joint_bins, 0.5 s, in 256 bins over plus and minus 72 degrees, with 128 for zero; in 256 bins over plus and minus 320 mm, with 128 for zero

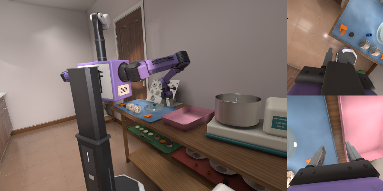R joints 113 55 45 112 66 82 50, 445 -291 102, -4 -14 -99, -36 -92 15, 66. L joints 170 95 27 121 -54 -116 67, 435 398 296, 24 -2 -97, -1 -100 1, 20. Torso joints 801. Base. Camera -638 -767 463, 81 54 -22, 54 -84 -7

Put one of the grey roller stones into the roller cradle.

116 95 147 120 136 128 153 179 108 140 154 126 120 129 113 53 128 128 128 128
